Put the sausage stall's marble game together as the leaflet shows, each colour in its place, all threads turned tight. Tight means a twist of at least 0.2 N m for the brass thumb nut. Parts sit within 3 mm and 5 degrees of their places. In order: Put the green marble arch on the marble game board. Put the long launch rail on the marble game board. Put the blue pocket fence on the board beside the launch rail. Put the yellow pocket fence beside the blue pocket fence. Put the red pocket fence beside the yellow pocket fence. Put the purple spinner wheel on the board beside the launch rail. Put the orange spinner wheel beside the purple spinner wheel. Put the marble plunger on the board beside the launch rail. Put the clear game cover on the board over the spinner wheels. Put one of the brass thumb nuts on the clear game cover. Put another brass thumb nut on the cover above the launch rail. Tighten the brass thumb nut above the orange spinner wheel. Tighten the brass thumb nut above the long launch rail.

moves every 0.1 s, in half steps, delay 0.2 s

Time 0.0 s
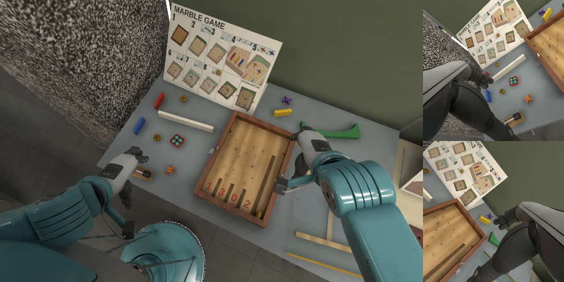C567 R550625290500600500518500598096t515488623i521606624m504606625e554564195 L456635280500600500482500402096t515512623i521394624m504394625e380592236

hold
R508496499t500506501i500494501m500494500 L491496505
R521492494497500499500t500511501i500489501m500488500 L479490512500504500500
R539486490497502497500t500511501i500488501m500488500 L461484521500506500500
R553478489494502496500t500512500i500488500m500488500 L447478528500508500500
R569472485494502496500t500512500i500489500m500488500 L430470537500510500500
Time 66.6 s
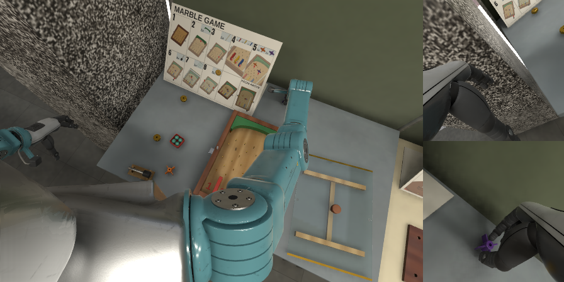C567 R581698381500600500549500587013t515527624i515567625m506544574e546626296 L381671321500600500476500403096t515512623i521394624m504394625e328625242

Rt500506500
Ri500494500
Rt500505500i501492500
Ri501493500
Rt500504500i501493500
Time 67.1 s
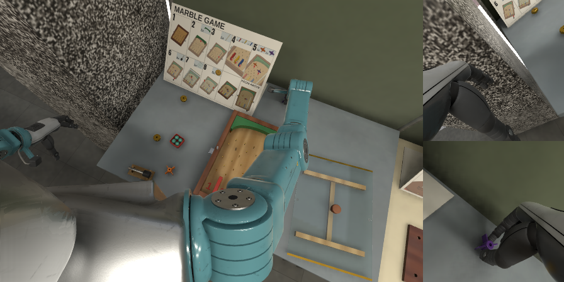C567 R581698381500600500549500587007t515531625i515563626m506544574e546626296 L381671321500600500476500403096t515512623i521394624m504394625e328625242

Rt500503499i501495498
Rt501508497i502491496m500500498
Rt501513496i502488495m500500497
Rt501510497i501492497
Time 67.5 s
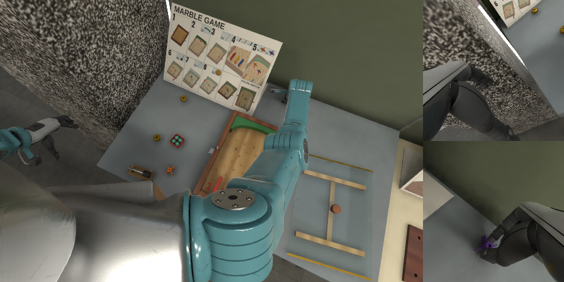C567 R581698381500600500549500587004t515532625i516558627m506544574e546626296 L381671321500600500476500403096t515512623i521394624m504394625e328625242

R500492500t500506498i500495498m500500497
R500476500t501506498m500500497
R503454501500494500500m500500497
R501434502498484501500t501505499m500500497
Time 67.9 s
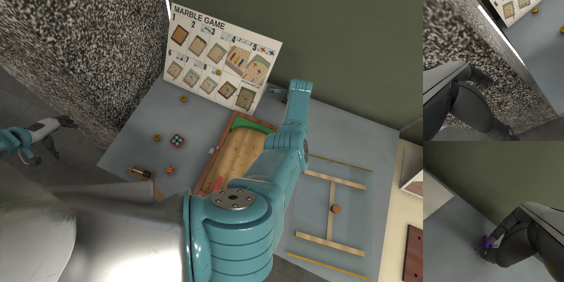C567 R581697381500600500549500587003t515533624i516558626m506544571e546626295 L381671321500600500476500403096t515512623i521394624m504394625e328625242

R493418492499476503500
R480404480501468502500t500506499m500500497
R456414457500462500500t500508498i501493498
R430440432500458500500t500509498i501492498m500500497
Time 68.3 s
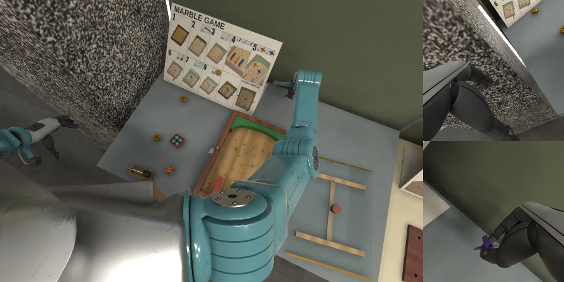C567 R581687381500600500543500590003t516532624i516558625m506544568e552626290 L381671321500600500476500403096t515512623i521394624m504394625e328625242

R416470418499458503500t501510497i502491497
R414488417499460503500t501511497i502489497m500501498
R421498425499464503500t501512496i502488496m500501498
R433502435499470503500
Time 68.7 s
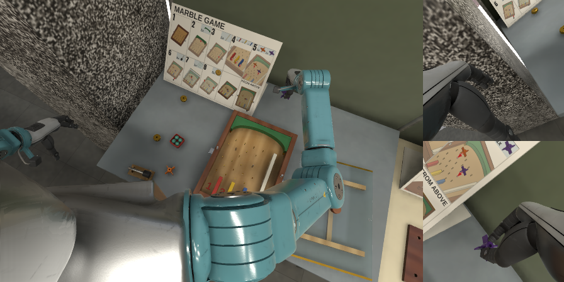C567 R568671368501600500513499599003t515533624i516558626m507544565e562627272 L381671321500600500476500403096t515512623i521394624m504394625e328625242

R450502451499478503500
R463502465498484501500
R477500479498490501500
Rt501508498i501492497
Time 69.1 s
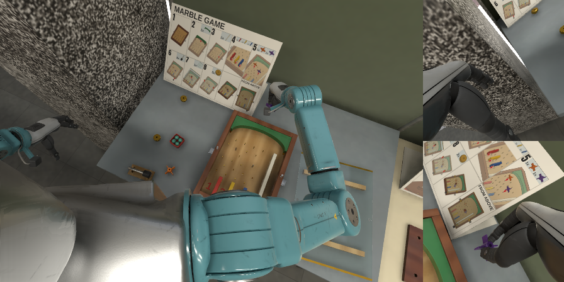C567 R554671355500600500491500600003t515534624i516558626m507545563e566627260 L381671321500600500476500403096t515512623i521394624m504394625e328625242

Rt501504499i501495498
Rm500499502
hold
Rm500499502 B499500500
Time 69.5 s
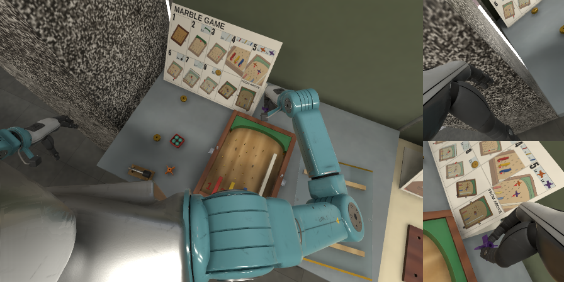C567 R551671352500600500487500599003t515533624i516558626m507545563e566627258 L381671321500600500476500403096t515512623i521394624m504394625e328625242

B491501500
B477502501
B462503502
B451504502
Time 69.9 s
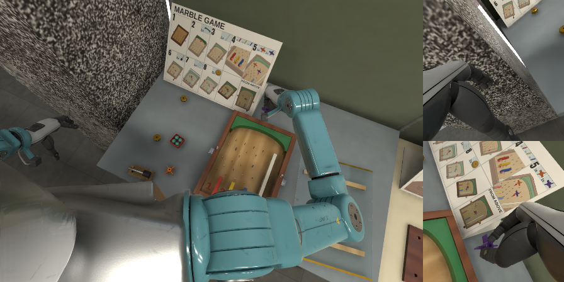C567 R551671352500600499487501599003t516533624i516558625m507544565e566627256 L381671321500600500476500403096t515512623i521394624m504394625e328625241

B446505502
B448505502
B456504501
B468503501
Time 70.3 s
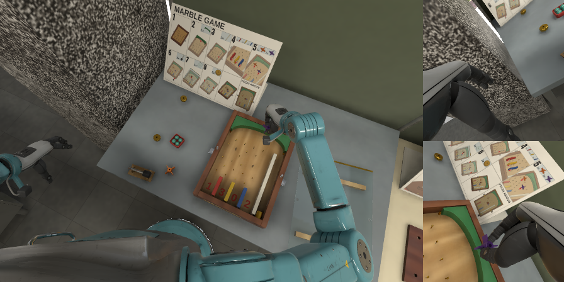C567 R550671332500600499486501599003t516533624i516558625m507544565e566627237 L381671299500600500476500403096t515512623i521394624m504394625e327625220

B483502501
hold
hold
hold
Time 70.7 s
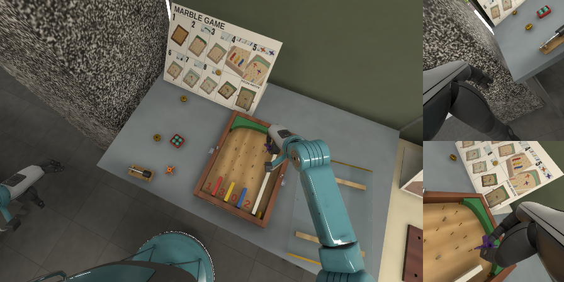C567 R550671316500600500486500599003t516533624i516558625m507544565e566627223 L380671283500600500477500403096t515512623i521394624m504394625e327625205

hold
hold
hold
hold
